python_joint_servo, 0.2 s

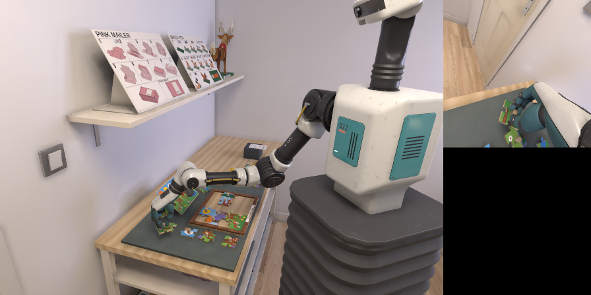R joints 9 28 86 30 -59 -4, 491 -411 85, 0 -1 -100, 100 4 0, 4, tips 15 36 124, 24 55 126, 6 55 125, -10 41 60, -22 40 54. Torso joints 431. Base. Camera 573 501 742, -30 -88 -36, -95 32 1
arm.servo_j([0.157, 0.495, 1.509, 0.523, -1.025, -0.077])
arm.gripper.move(0.004)
arm.move_thumb(0.015, 0.036, 0.124)
arm.move_index(0.024, 0.055, 0.126)
arm.move_middle(0.006, 0.055, 0.125)
arm.move_ring(-0.010, 0.041, 0.060)
arm.move_little(-0.022, 0.040, 0.054)
torso.move(0.431)
base.move(0.000, 0.000, 0.000)

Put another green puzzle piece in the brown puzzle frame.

arm.servo_j([0.103, 0.538, 1.568, 0.624, -1.028, -0.144])
arm.gripper.move(0.000)
arm.move_thumb(0.016, 0.042, 0.122)
arm.move_index(0.023, 0.051, 0.124)
arm.move_middle(0.006, 0.052, 0.124)
arm.move_ring(-0.010, 0.042, 0.060)
arm.move_little(-0.022, 0.041, 0.054)
